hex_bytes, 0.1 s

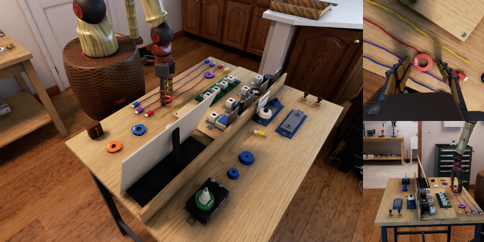R -76 590 790, -1 100 0, -18 0 -98, 71. Base. Camera 612, -1 68 73, 100 1 0

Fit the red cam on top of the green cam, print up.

800800800800800800B27800800800
